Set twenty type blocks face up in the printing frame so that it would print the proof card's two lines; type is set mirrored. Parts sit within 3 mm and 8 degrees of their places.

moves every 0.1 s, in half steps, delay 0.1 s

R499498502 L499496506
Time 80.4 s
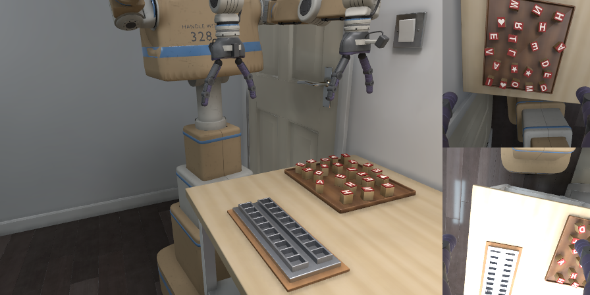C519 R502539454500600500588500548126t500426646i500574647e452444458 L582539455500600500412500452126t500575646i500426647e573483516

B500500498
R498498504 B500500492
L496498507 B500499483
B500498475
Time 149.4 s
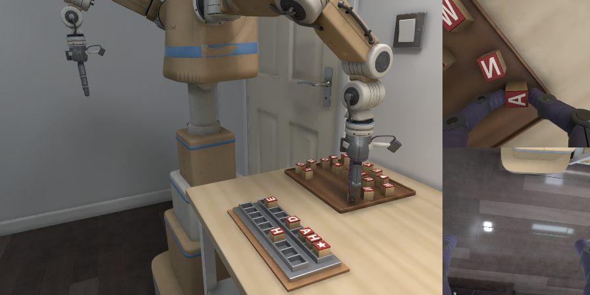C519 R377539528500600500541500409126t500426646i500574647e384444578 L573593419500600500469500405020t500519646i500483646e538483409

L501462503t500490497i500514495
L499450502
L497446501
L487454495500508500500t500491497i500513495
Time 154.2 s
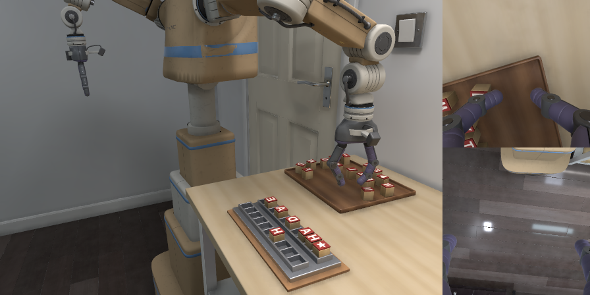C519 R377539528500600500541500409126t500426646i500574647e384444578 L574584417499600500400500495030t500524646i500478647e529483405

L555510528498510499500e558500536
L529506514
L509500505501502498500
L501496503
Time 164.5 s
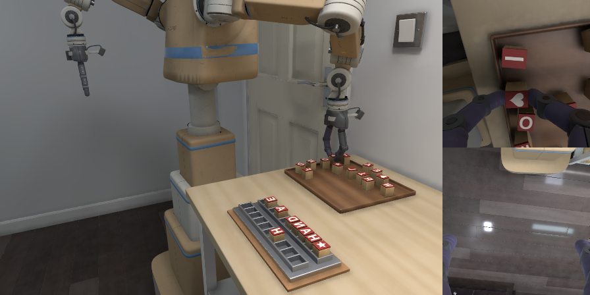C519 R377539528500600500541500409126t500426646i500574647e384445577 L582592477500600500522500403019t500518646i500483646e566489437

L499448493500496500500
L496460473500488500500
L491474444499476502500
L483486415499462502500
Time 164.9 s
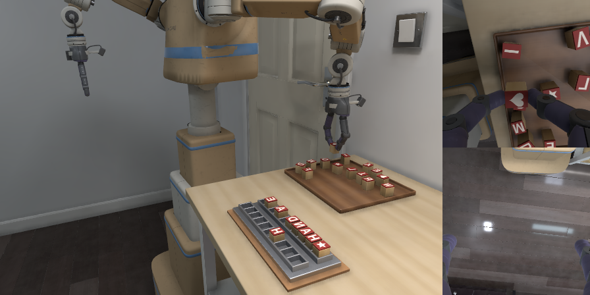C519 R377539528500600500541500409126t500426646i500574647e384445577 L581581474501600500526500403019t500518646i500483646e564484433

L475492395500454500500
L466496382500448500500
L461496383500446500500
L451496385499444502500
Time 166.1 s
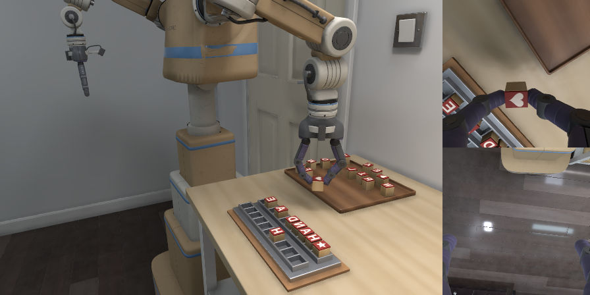C519 R377539528500600500541500409126t500426646i500574647e384444578 L547580408500600501598500480019t500518645i500483646e504480400

L399504433500446500500
L398508439499448502500
L414508449497456501500i500514495
L436506467498468499500t500491497
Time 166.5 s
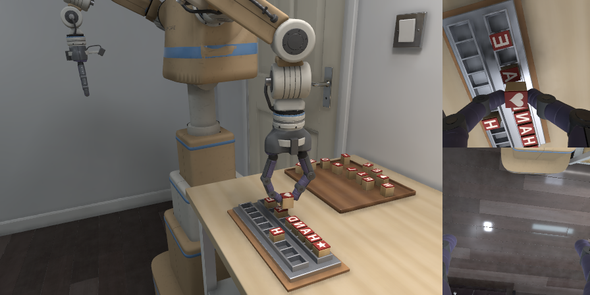C519 R377539528500600500541500409126t500426646i500574647e384444578 L526581394500600500598500518019t500518645i500483646e487475401

L462502483500480500500
L485500495
hold
hold
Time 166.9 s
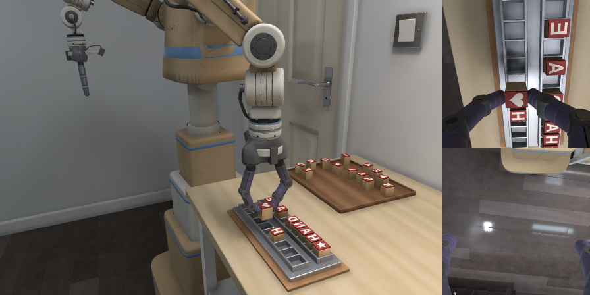C519 R377539528500600500542500409126t500426646i500574647e384444578 L516583388500600500594500534019t500518646i500483646e482473403

hold
hold
L500506504500498500500i500513495
L500516504
L503522504
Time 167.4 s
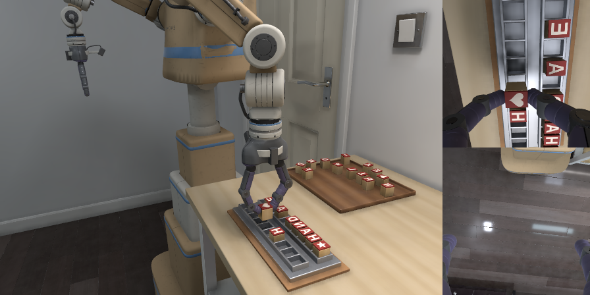C519 R377539528500600500541500409126t500426646i500574647e384444578 L516583389500600500594500534019t500518646i500483646e482473403

L502520501
L501520503
L501518503t500493498i500510497
L501512503t500498499i500503499
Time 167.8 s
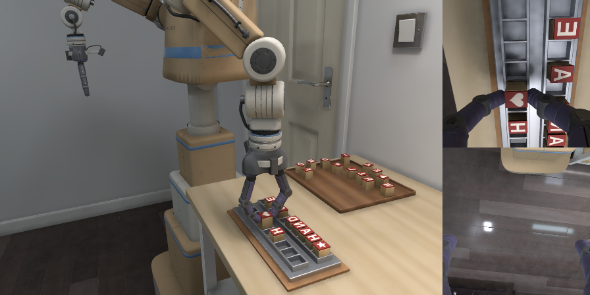C519 R377539528500600500541500409126t500426646i500574647e384444578 L516588389500600500594500535019t500518646i500483646e483477402

L501504503t500501500i500499500
Lt500503500i500497500
Lt500505500i500495500
Lt500504500i500496500
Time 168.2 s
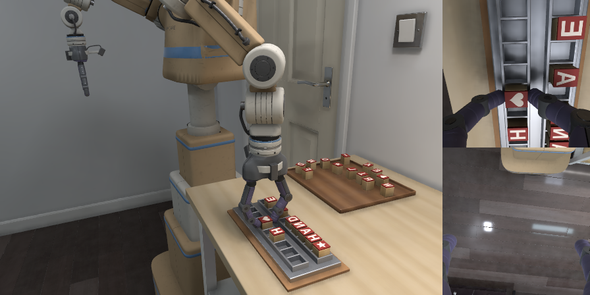C519 R377539528500600500541500409126t500426646i500574647e384444578 L517591389500600500594500535023t500520646i500481646e484478402

hold
L501496503i500498500
L501486503t500501500
L501474503
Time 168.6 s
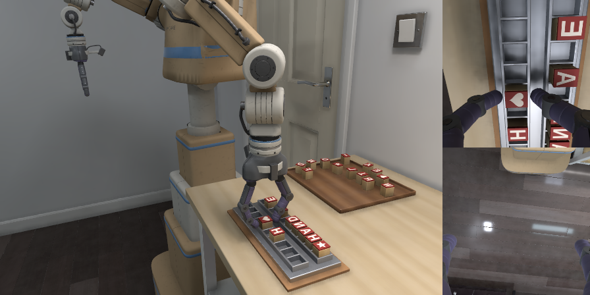C519 R377539528500600500541500409126t500426646i500574647e384444578 L517591389500600500594500535031t500524646i500477646e484478402

L501464503
L504460505i500501500
L518468509t500496499i500506499
L538480517500502500500t500500501i500500501
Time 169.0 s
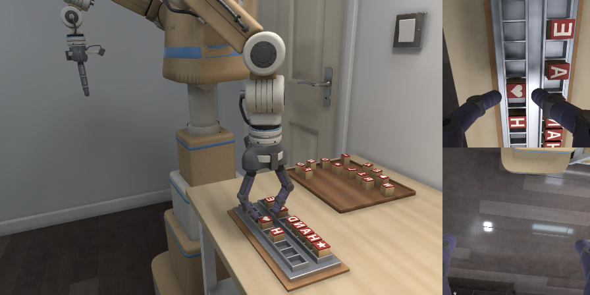C519 R377539528500600500541500409126t500426646i500574647e384444578 L517584389500600500594500535032t500525646i500476646e482474403

L568488530500504500500t500497499i500504499
L591492542500506500500t500501500i500498500
L603494554499508502500i500499500
L606496561499508502500
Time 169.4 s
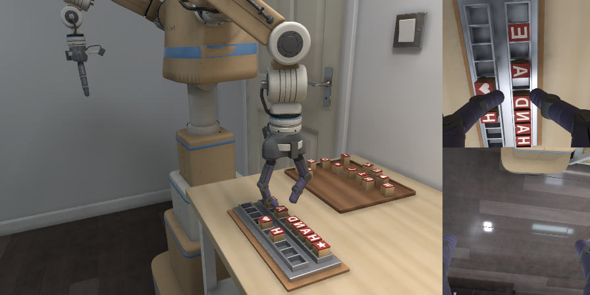C519 R377539528500600500542500409126t500426646i500574647e384444578 L529582394500600500595500532027t500522645i500479646e491475401

L605496567500508500500
L601496571500508500500
L594498579500508500500
L592498585500508500500
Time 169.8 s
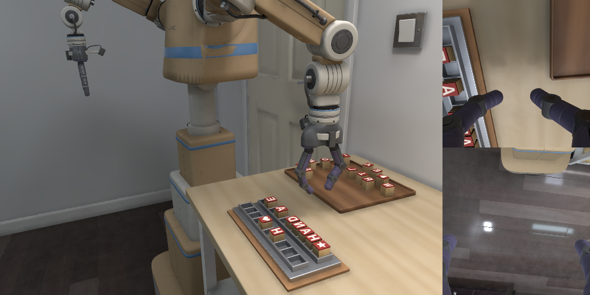C519 R377539528500600500541500409126t500426646i500574647e384444578 L551582407500600500596500527030t500524646i500478646e510479400

L587496589500508500500
L582498591500508500500
L576502597501508498500
L572508602501508498500
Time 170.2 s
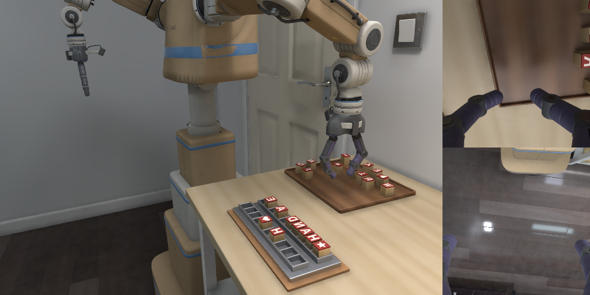C519 R377539528500600500541500409126t500426646i500574647e384444578 L569582425499600500598501521030t500524646i500478646e531481405

L565514602500508500500
L553518594500506500500
L540518576500506500500
L525512553
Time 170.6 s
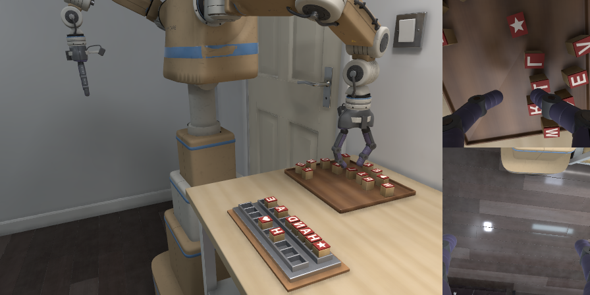C519 R377539528500600500541500409126t500426646i500574647e384444578 L582584443499600500599501516030t500524646i500478646e551483418

L512506529
hold
hold
hold
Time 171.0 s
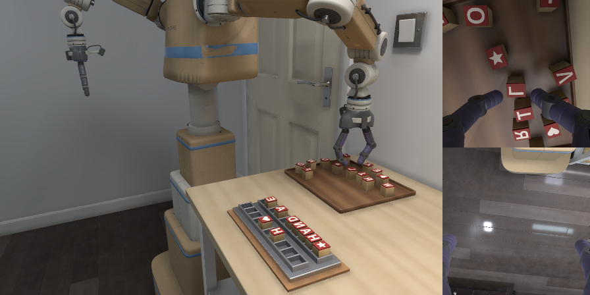C519 R377539528500600500541500409126t500426646i500574647e384444577 L586587453499600500599501514030t500524646i500478646e556485423

L501508498
L501520498498502499500
L500526500
L499522502t500496500i500505500
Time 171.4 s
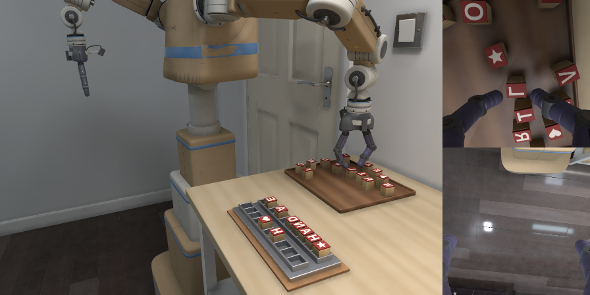C519 R377539528500600500541500409126t500426646i500574647e384444577 L586589452500600500599500514030t500524646i500478646e557486424

L501514503
L501506503
Lt500501500i500501500
Lt500495498i500509497
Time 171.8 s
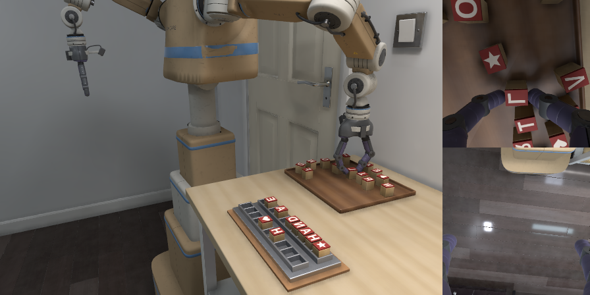C519 R377539528500600500541500409126t500426646i500574647e384444577 L586593452500600499599500513023t500520646i500481647e557487425

Lt500489496i500517493
Lt500485495i500521491
L500496500
L500480500i500520492
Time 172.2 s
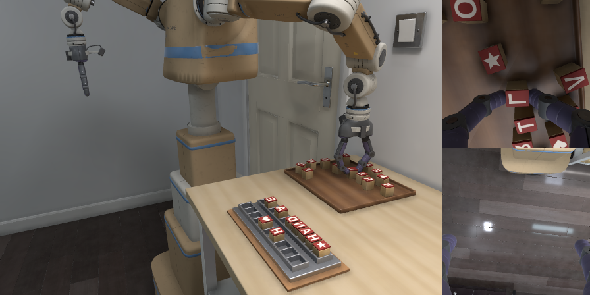C519 R377539528500600500541500409126t500426646i500574647e384444577 L586593452500600500599500513019t500519645i500484646e557487425

L501462503
L500450504i500519492
L500448500t500488496
L492456485500498500500i500518493
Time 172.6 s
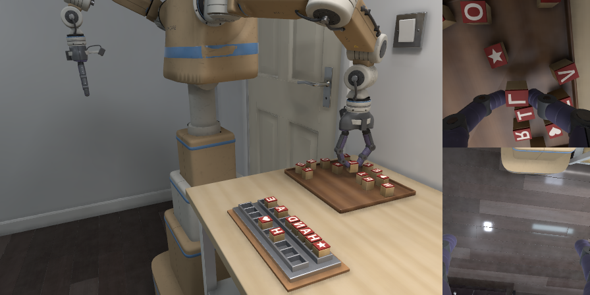C519 R377539528500600500541500409126t500426646i500574647e384444577 L586587452500600500599500513019t500519645i500484646e556485423

L482470469i500517493
L465482444499496502500t500489496
L451488424499494502500i500516494
L437492407500492500500
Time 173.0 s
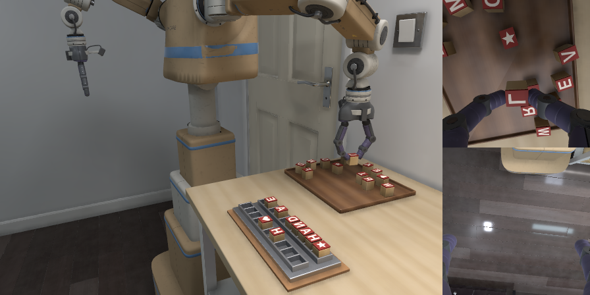C519 R377539528500600500541500409126t500426646i500574647e384444577 L583580445500600500599500515019t500519645i500484646e549482416

L430496408500492500500
L424498412499492502500t500490496e399502456
L419498416499492502500
L414498423500492500500
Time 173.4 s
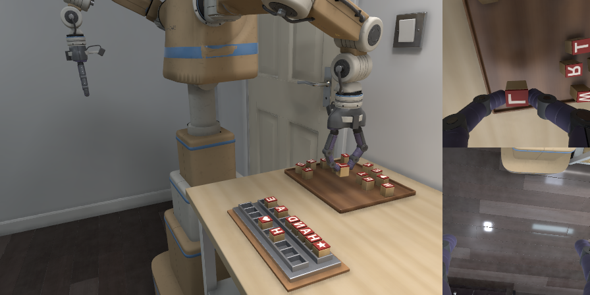C519 R377539528500600500542500409126t500426646i500574647e384444578 L568579425500600500598500520019t500519645i500483646e529481404

L408498424500492500500
L406498430499492502500
L404496438499492502500
L398498444499494502500
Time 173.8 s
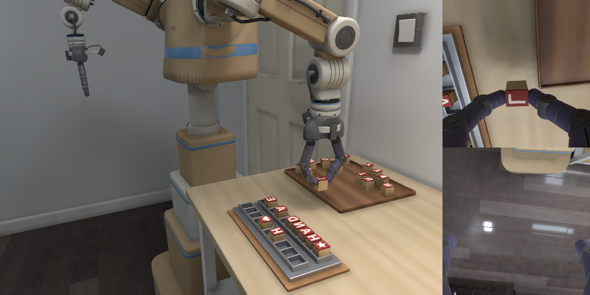C519 R377539528500600500541500409126t500426646i500574647e384444578 L549580409500600500597500526019t500519645i500483646e506480400

L396502449499494502500
L395506455497492501500
L404508464498492499500
L423506474
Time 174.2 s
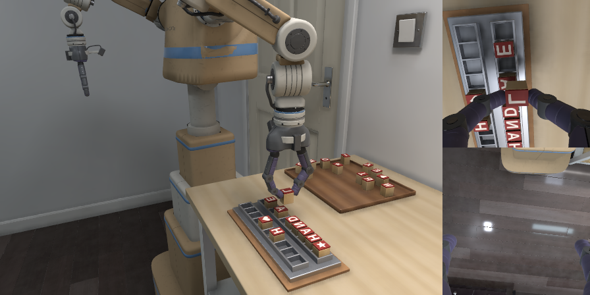C519 R377539528500600500541500409126t500426646i500574647e384444578 L527581398500600500595500531019t500519645i500483646e486476401

L447504484500496500500
L476502494
hold
L501496503
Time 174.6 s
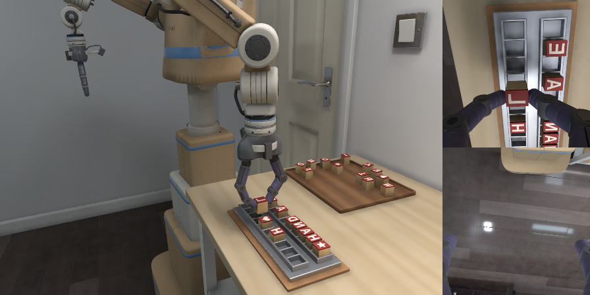C519 R377539528500600500542500409126t500426646i500574647e384444578 L515582394500600500594500534019t500519645i500483646e477474404

hold
L501498503
L503508504
L503518504
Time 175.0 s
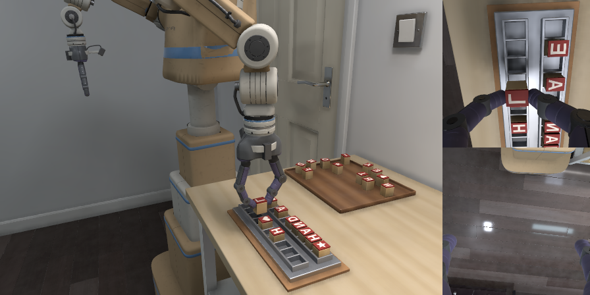C519 R377539528500600500541500409126t500426646i500574647e384444578 L514583394500600500594500534019t500519645i500483646e477474404

L503522504
L501522503
L501520503
L501516503t500492497i500512496
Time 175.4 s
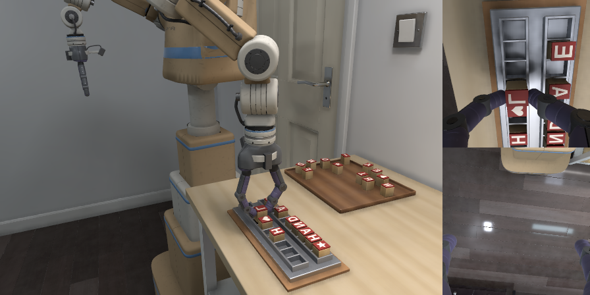C519 R377539528500600500541500409126t500426646i500574647e384444578 L515588394500600500594500534019t500519645i500483646e478478404

L501510503t500497499i500504499
L501506503t500501500i500499500
Lt500503500i500497500
Lt500504500i500496500
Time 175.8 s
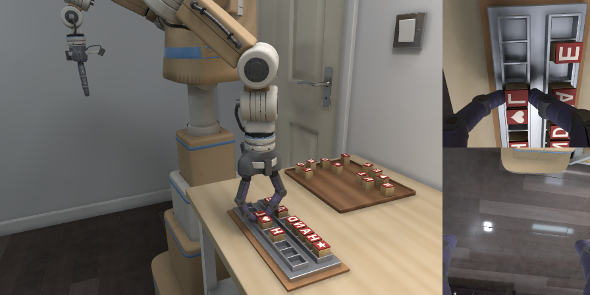C519 R377539528500600500541500409126t500426646i500574647e384444578 L515591394500600500594500534022t500520645i500482646e479480403

hold
Li500497500
L501494503t500501500i500497500
L501486503
L501474503t500501500i500498500
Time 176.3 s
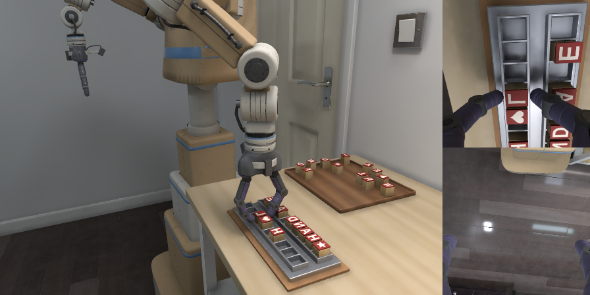C519 R377539528500600500541500409126t500426646i500574647e384444578 L515591394500600500594500534030t500524645i500478646e479480403

L501464503
L503460504500504500500i500501500
L515468510500514500500t500497500i500506499
L532478516500528500500t500501500i500501500
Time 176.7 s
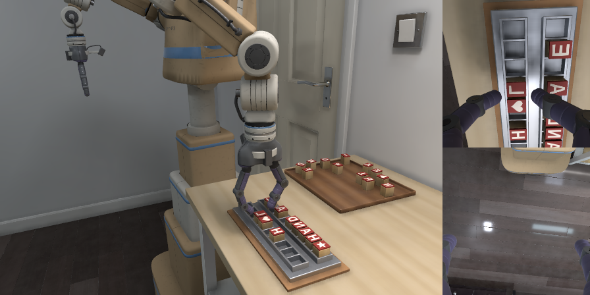C519 R377539528500600500541500409126t500426646i500574647e384444578 L515585394500600500594500533032t500524645i500476646e478476404

L557488525500550500500t500497500i500505499
L576492532500568500500t500500501i500498501
L589494541500580500500
L594496545500584500500
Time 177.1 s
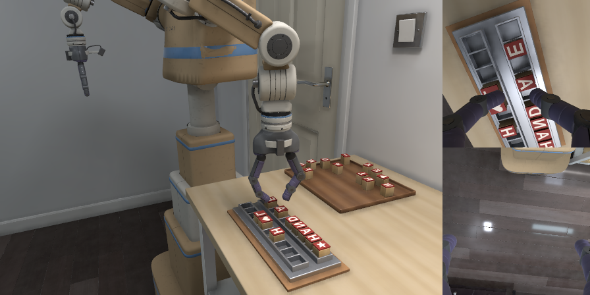C519 R377539528500600500542500409126t500426646i500574647e384444578 L525582398500600500600500501026t500522646i500480646e484478402

L594498548500588500500
L592498549500588500500
L588496552500588500500
L588496552500586500500
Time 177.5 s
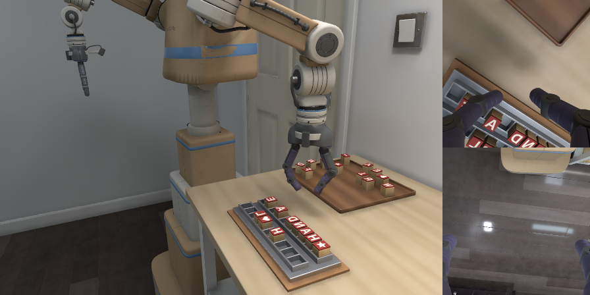C519 R377539528500600500541500409126t500426646i500574647e384444578 L545582407500600500581500442029t500523646i500478647e501484400

L589496554500588500500
L590496557500590500500
L589496559500590500500e604478526
L584498560500588500500
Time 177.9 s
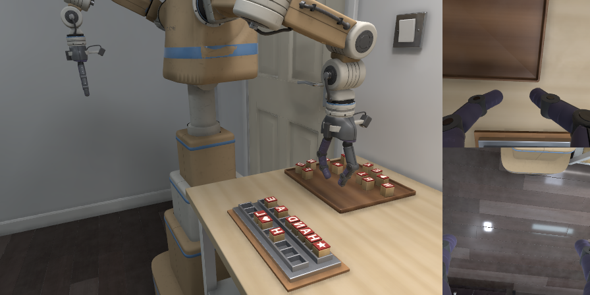C519 R377539528500600500541500409126t500426646i500574647e384444578 L564582418500600500532500405029t500523646i500478647e521486402

L580498563500586500500
L583498562498586499500
L582502564498588499500
Re501500498 L581508566500588500500e578506562
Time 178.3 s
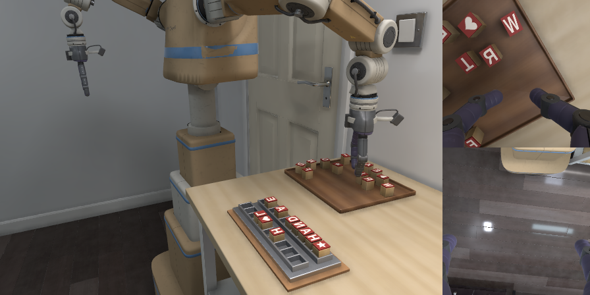C519 R377539528500600500541500409126t500426646i500574647e384444578 L581582431500600500470500405029t500523646i500478647e542481411

L575514565501584498500e569516562
L566520560501576498500
L553516550499560497500
L536512534498542499500
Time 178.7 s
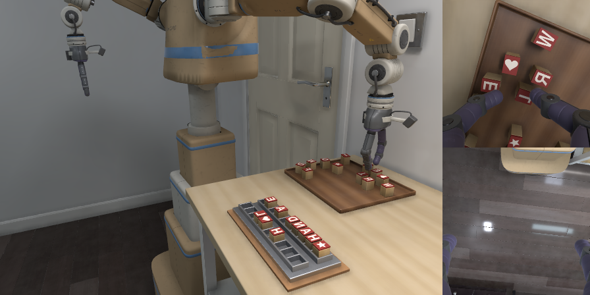C519 R377539528500600500541500409126t500426646i500574647e384444578 L597585444500600500421500439029t500523646i500477647e558483425

L518504518500522500500
L505500507
hold
hold
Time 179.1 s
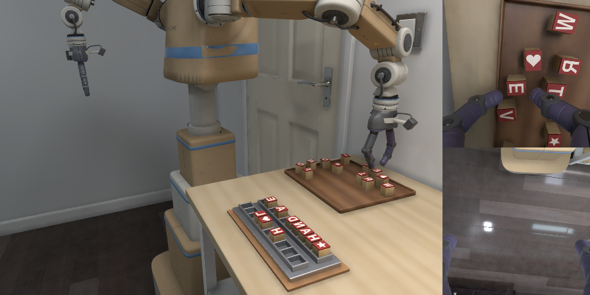C519 R377539528500600500541500409126t500426646i500574647e384444577 L602587448500600500411500455029t500523646i500477647e562485431

hold
hold
L500508500
L500520500
L500526500
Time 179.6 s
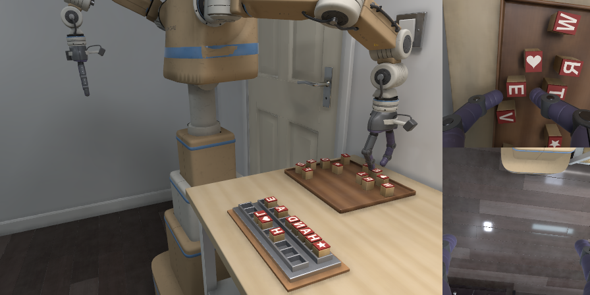C519 R377539528500600500541500409126t500426646i500574647e384444577 L602588448500600500411500455029t500523646i500477647e562486431

L500522500t500494500i500506500
L501516503t500495498i500507498
L501506503t500496500i500505500
Lt500495499i500506498
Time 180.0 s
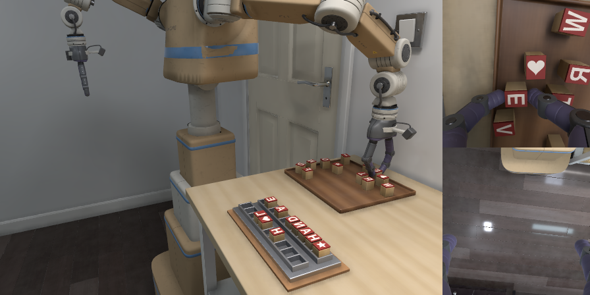C519 R377539528500600500541500409126t500426646i500574647e384444577 L602593448500600500411500455022t500519646i500481646e563488432

Lt500491497i500512496
Lt500488495i500517493
Lt500491496i500514494
L501496503t500492497i500513495
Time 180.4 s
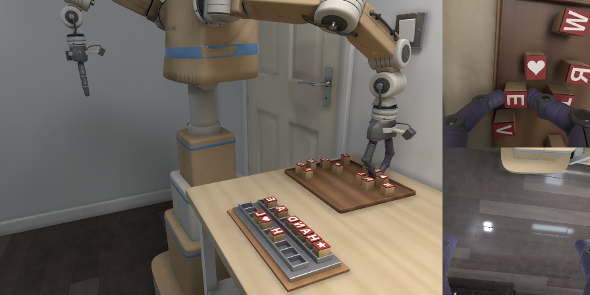C519 R377539528500600500541500409126t500426646i500574647e384444577 L602593448500600500411500455019t500517645i500482646e563488432

L501482503
L501464503t500490497i500514495
L499450502i500515495
L497446501
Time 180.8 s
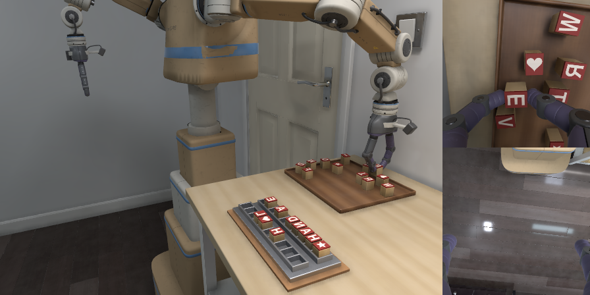C519 R377539528500600500541500409126t500426646i500574647e384444577 L602588448500600500411500455019t500518646i500482646e562487431

L484454492i500514495
L465468480t500491497i500513495
L438480464500502500500t500492497i500512496
L415488450500504500500
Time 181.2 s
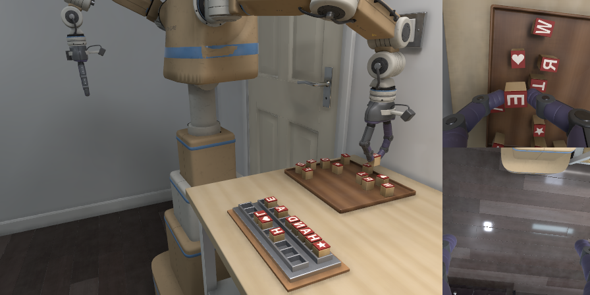C519 R377539528500600500541500409126t500426646i500574647e384444577 L597580445500600500411500455019t500518646i500482646e558483425

L398494441499504502500t500493497i500511496
L389496441499504502500
L387498445499504502500t500493498
L389498450500506500500e387500449
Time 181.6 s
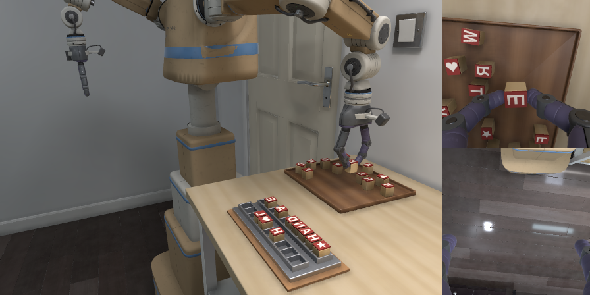C519 R377539528500600500541500409126t500426646i500574647e384444577 L575579432501600500409500458020t500518646i500482646e540482410

L384498450t500492497i500512496e376504457
L386498455501504503500
L382498458501504503500
L383498461499506502500
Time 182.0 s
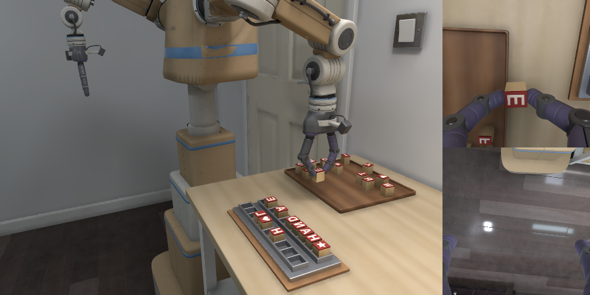C519 R377539528500600500541500409126t500426646i500574647e384444578 L551580422500600500408500461019t500518646i500482646e514482401

L378500463
L380502466500504500500
L385506471500504500500
L394508475499504502500
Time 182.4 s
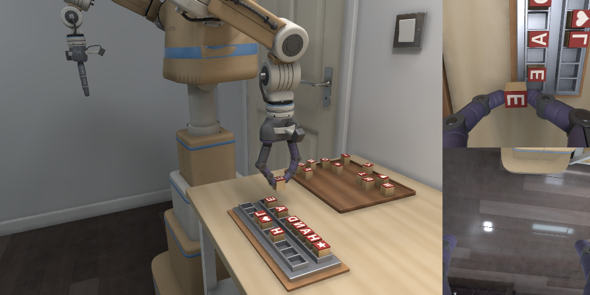C519 R377539528500600500541500409126t500426646i500574647e384444578 L528580415500600500407500463019t500518646i500482646e487478401

L419506483499504502500
L445504490
L472502497
L493498501
